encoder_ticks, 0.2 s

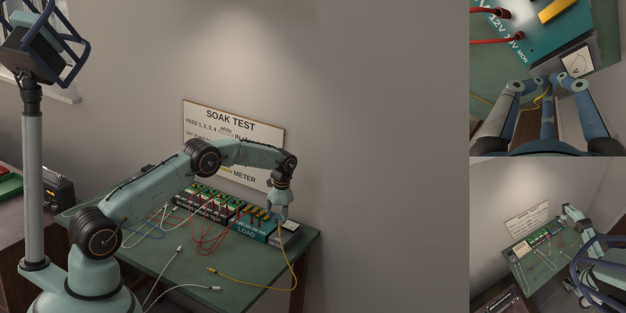R joints 20 54 51 3 67 39, 615 -229 97, 1 -1 -100, 50 -87 1, 2, tips 0 -8 146, 10 5 147, -7 4 146. Torso joints 262. Base. Camera -752 -960 1131, 74 51 -45, 58 -81 3
2274,2664,2623,2081,2809,2495,2,0,-8,146,10,5,147,-7,4,146,262,0,0,2048

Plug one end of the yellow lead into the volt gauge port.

2274,2666,2625,2081,2805,2494,0,0,-7,146,6,3,145,-5,3,145,262,0,0,2048
